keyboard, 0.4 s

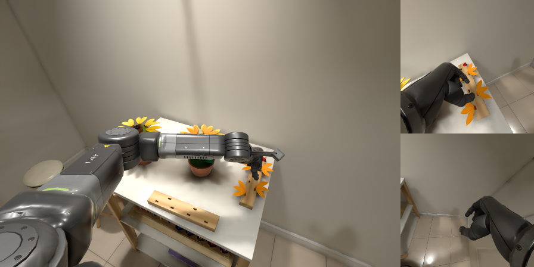R 527 368 170, -14 98 16, 75 0 66, 17, tips 15 25 125, 15 69 126, 7 44 74, -10 41 66, -21 39 59. L 203 533 429, 25 96 -12, -45 0 -89, 17, tips 15 -25 125, 15 -69 126, 7 -44 74, -10 -40 66, -22 -39 59. Base. Head 30 39. Camera 1464, 0 63 77, 100 0 0

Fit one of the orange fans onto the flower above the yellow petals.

L> d6 f43 w1 k1 q1 l1
